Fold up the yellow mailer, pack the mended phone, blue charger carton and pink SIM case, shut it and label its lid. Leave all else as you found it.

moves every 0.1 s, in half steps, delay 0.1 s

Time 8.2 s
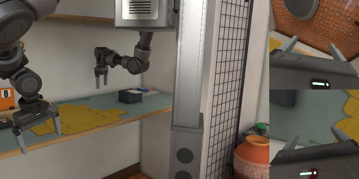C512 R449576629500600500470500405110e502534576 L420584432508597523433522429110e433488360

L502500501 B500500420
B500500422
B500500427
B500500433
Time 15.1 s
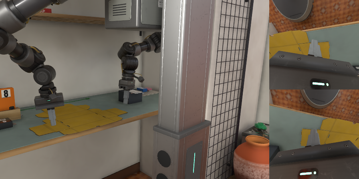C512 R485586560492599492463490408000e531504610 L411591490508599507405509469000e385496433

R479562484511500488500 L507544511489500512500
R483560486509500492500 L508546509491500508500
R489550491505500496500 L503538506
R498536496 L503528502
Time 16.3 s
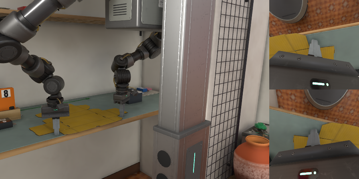C512 R481603556500600500463500407000e522511598 L412603493499600500405499469000e389504442

R488500489500502500500 L513500514
R489496487 L514496515501502498500
R496490495 L503490506
R496480495493500508500 L506480506506500494500
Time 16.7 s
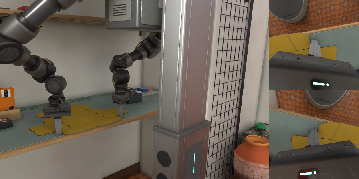C512 R479603555500600500462500408000e519511597 L414603494500600499405499469000e390505444

R494472494490500513500 L509470508512500486500
R493474492490500513500 L514464512518500480500
R493480492491500508500 L520462518523500476500
R493486492492500507500 L529464526524500474500
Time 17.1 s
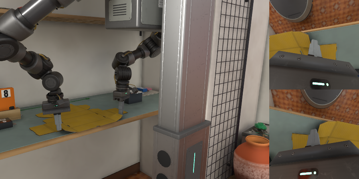C512 R479598555494600496462494408000e523510600 L415597495507600506405509469000e388502439

R492490493494500506500 L536470534523500476500e495486476
R494494494497500505500 L542482540518502480500
R498496499497500505500 L542494540513500485500
R498496499495500504500 L541508537508500491500
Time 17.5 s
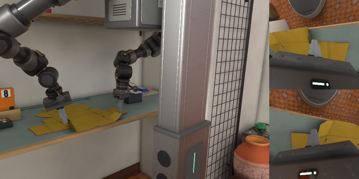C512 R478596553491599492462489408000e526509602 L422591502523595521408528473000e387499434

R498496499495500504500 L537516535505500496500
R497494498 L532526529
R496494495495500504500 L531534527501500498500
R493492496494500506500 L525536521
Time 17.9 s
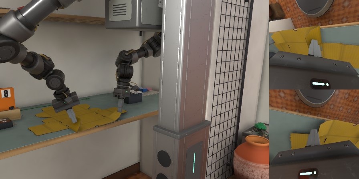C512 R478595553488599490463486408000e528509603 L430594509527593525409533474000e390505438

R492492493493500508500 L520532518
R480486479489500512500 L511520509
R466482467484498516500 L505508503
R461486464486500517500
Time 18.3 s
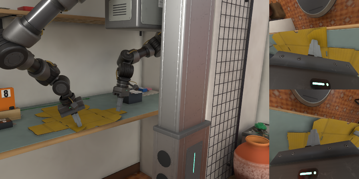C512 R475593551482597484464478409000e531509604 L434600513528593525410534474000e394509442

R459494463489500512500e494510490
R461506464493500508500e479510481
R462514467497500505500
R467524470498500503500
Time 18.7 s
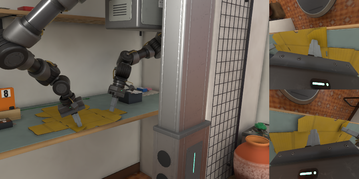C512 R466592543473593476466468412000e530512602 L434600513528593525410534474000e394509442

R469532473
R478536478
R485532487
R492520493
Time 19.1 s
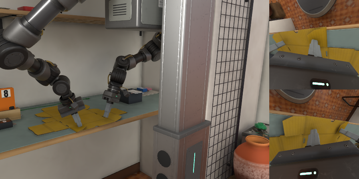C512 R460598537472593475467466412000e525515595 L434600513528593525410534474000e394509443

hold
hold
R500478500
R502456504501500498500
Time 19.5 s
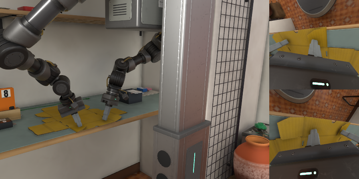C512 R459601536472593475467466412000e524516593 L434600513528593525410534474000e394509443

R519454520507500492500e488476525
R541470537513500485500e485472526
R556484555519502479500
R564492562522502473500
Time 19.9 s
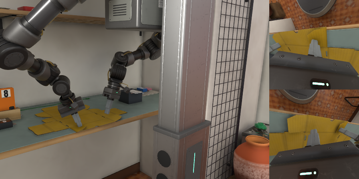C512 R463593540477595480465472410000e523512598 L434600513528593525410534474000e393509442

R566498563523502472500
R562500561524502474500e475474511
R548518546517500482500e483484506
R528536528509500489500
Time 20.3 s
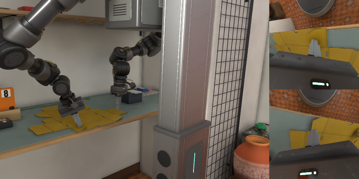C512 R477592553494600496461494408000e520508600 L434600513528593525410534474000e394509442

R514544512504500493500
R504540505
R500532500
R498522499
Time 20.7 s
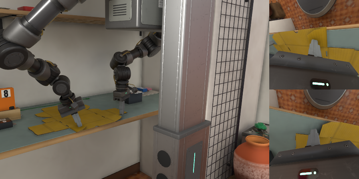C512 R480600556500600500461500408000e520509599 L434600513528593525410534474000e393509442

R492512491
R484504484
R483496486
R491490492
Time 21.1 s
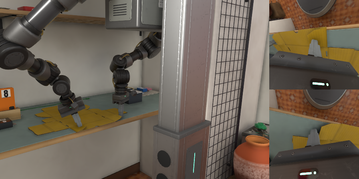C512 R479603555500600500461500408000e519511596 L434600513528593525410534474000e393509442

R493480496494500506500
R491472492489500512500
R485468489485500519500
R481464485480500523500e550488538
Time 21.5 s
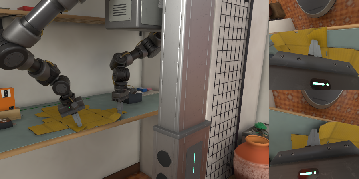C512 R478599554496600496461495408000e521510599 L434600513528593525410534474000e393509442

R474464476476500526500e550492533
R468470471477500524500e542498519
R462482467482500520500e522508501
R458496465488500514500e501512487
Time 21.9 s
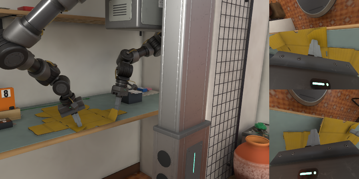C512 R473592549479596481464475410000e530509605 L434600513528593525410534474000e394509442

R458508465492500509500e485516478
R462518467
R467528470
R471532474499500502500
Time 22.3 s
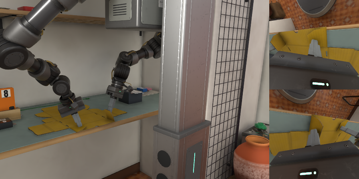C512 R464593541472593475466467412000e528512601 L434600513528593525410534474000e394509442

R477536480
R483534486
R491520492
hold
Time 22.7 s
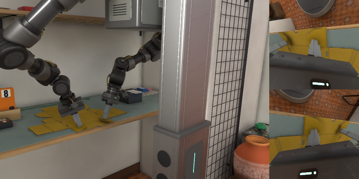C512 R459600537472593475466466412000e524515594 L434600513528593525410534474000e394509443

hold
R504490505 L488492493500502500500
R512476511 L474476485
R523466520 L465466477
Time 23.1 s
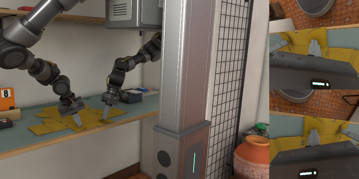C512 R459600537472593475466466412000e524515594 L433600512528593525409534475000e393509442

R528464523501500498500e515478534 L471462474
R521460519508500491500 L480460482493500508500
R512456516514500483500 L484456491484500516500
R503454527519500479500 L473456499479502520500
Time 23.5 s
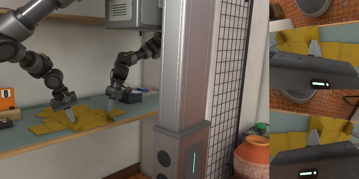C512 R464592541474594477465469412000e526511600 L427592508526594523409531474000e389503438

R497458546520500477500 L453460505480502523500e476472567
R485476574517500482500 L426476520485500519500
R477496597511500488500 L407496534489500512500
R473506609508500491500 L397506540491500508500
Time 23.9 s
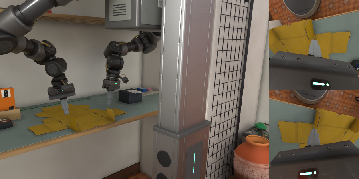C512 R463584551488599490462486409000e514503601 L417584509512599511405514471000e384498449

R473510609507500492500e490466522 L397510543493500508500
R470522605507500492500e482472511 L400522542493500508500
R469534599507500492500e472482496 L406534540492500509500
R471546580508500493500 L422546536492500509500
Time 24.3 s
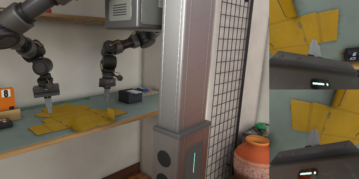C512 R457587574494600495461493408000e511497605 L395587518506600505405507471000e382494459

R476554562508500493500 L439554530493500508500
R483554538506500494500 L465554521496500507500
R491546520504500498500 L481548512
R497534505 L495536504
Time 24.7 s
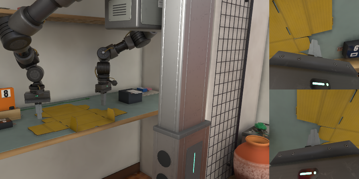C512 R452597588500600499461499408000e504497598 L382597525501600500404501471000e386497472

R498522499 L501524503
R499510497 L502510501499500502500
hold
hold
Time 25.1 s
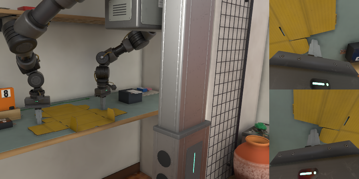C512 R451603588500600500461500408000e502499595 L381603525500600500404500471000e389499475

hold
R493500492 L508500507
R486500485 L514500512
R489500487 L513496510
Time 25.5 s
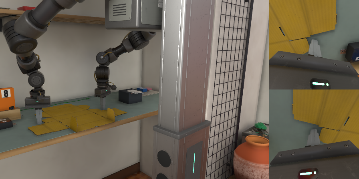C512 R451603588500600500461500408000e502499594 L382603526500600500404500471000e389499476

L505490503501500498500
L504480505506500494500
L508472507511500488500
L514466512517500482500
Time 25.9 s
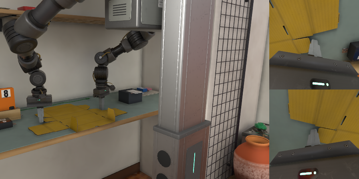C512 R449603587500600500461500408000e500499593 L383601527501600501404502471000e389499475

L520464518520500477500
L526464527524500474500e485488470
L537470532524502474500
L543484538518502480500
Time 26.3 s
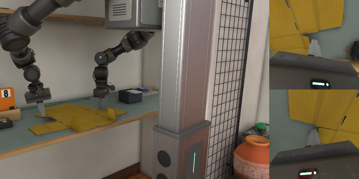C512 R450603587500600501461500408000e500499593 L386593530516598515406520472000e385496467

L541498537512500486500
L542508535508500491500
L538516533504500493500
L533526530
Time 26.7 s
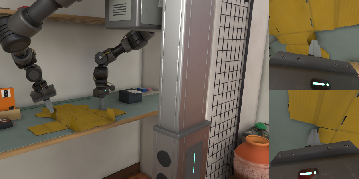C512 R449603586500600500461500408000e500499592 L395592538527593524409533475000e387498468

L531534527
L527538522
L519534515
R497500498 L511520509
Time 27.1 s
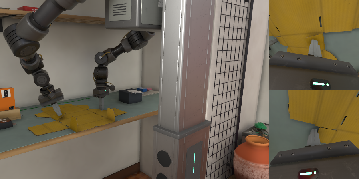C512 R449603586500600500461500408000e500499592 L402598544528593525409534475000e392503475

R495498497 L504506505502500501500
R494494494
R494490494
R492482493494500506500
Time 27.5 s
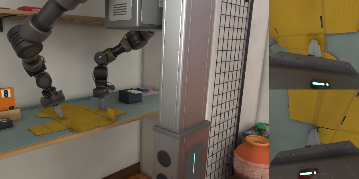C512 R449602586500600501461501408000e500499592 L402600544527593525409533475000e393504476

R490474490488500514500
R485466487482500520500
R479462481477500524500
R468464471476500526500
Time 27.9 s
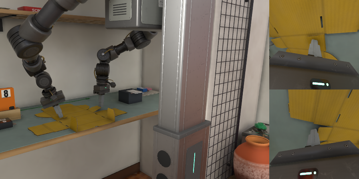C512 R448597585493600494461492408000e506498599 L402600544527593525409533475000e393504476

R461470464476500526500e533502523
R457486462481500521500 L503506502
R458498465488500514500
R459508463492500509500
